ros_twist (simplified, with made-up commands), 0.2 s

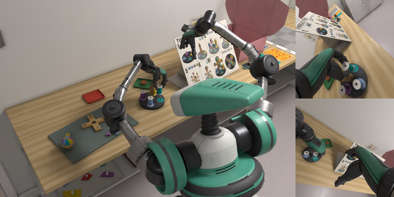R 573 -168 323, 0 0 -100, 100 0 0, 96, tips 15 -12 123, 21 106 124, 4 106 125, -13 107 122, -28 104 102. L 631 -45 118, -1 0 -100, -24 97 0, 22, tips 15 -27 124, 24 -64 126, 6 -64 125, -10 -43 56, -22 -42 51. Base. Camera -442 521 960, 72 -33 -61, -42 -91 -1

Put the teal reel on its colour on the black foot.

right_twist: {linear: {x: 0.000, y: 0.000, z: 0.000}, angular: {x: 0.00, y: 0.00, z: 0.00}}
right_gripper: {position: 0.096}
right_thumb: {thumb_x: 0.000, thumb_y: 0.000, thumb_z: 0.000}
right_index: {index_x: 0.000, index_y: 0.000, index_z: 0.000}
right_middle: {middle_x: 0.000, middle_y: 0.000, middle_z: 0.000}
right_ring: {ring_x: 0.000, ring_y: 0.000, ring_z: 0.000}
right_little: {little_x: 0.000, little_y: 0.000, little_z: 0.000}
left_twist: {linear: {x: 0.016, y: -0.039, z: -0.058}, angular: {x: 0.00, y: 0.00, z: 0.00}}
left_gripper: {position: 0.007}
left_thumb: {thumb_x: 0.000, thumb_y: 0.000, thumb_z: 0.000}
left_index: {index_x: 0.000, index_y: 0.000, index_z: 0.000}
left_middle: {middle_x: 0.000, middle_y: 0.000, middle_z: 0.000}
left_ring: {ring_x: 0.000, ring_y: 0.000, ring_z: 0.000}
left_little: {little_x: 0.000, little_y: 0.000, little_z: 0.000}
cmd_vel: {linear: {x: 0.000, y: 0.000}, angular: {z: 0.00}}
